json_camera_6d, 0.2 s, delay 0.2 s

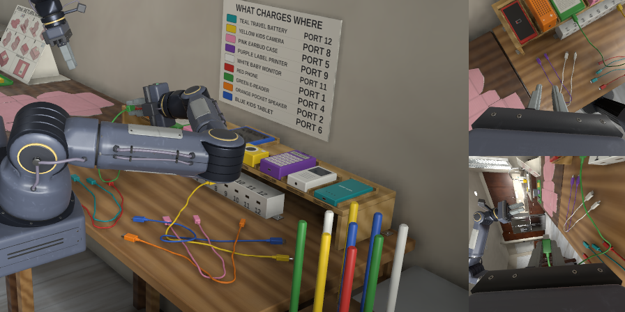R -266 -127 1658, -80 0 60, 17 96 24, 16. L -481 -273 1870, 29 88 37, 9 36 -93, 20. Base. Camera 696, 5 -93 -35
{"right": {"position": [-0.266, -0.127, 1.658], "rotation": [0.576, -0.295, 0.763, 0.175, 0.955, 0.238], "gripper": 0.016}, "left": {"position": [-0.481, -0.273, 1.870], "rotation": [0.953, -0.301, -0.024, 0.090, 0.358, -0.930], "gripper": 0.020}, "base": [0.000, 0.000, 0.000]}

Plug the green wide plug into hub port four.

{"right": {"position": [-0.271, -0.129, 1.682], "rotation": [0.593, -0.311, 0.743, 0.270, 0.946, 0.181], "gripper": 0.000}, "left": {"position": [-0.480, -0.273, 1.870], "rotation": [0.953, -0.301, -0.023, 0.090, 0.358, -0.929], "gripper": 0.020}, "base": [0.000, 0.000, 0.000]}
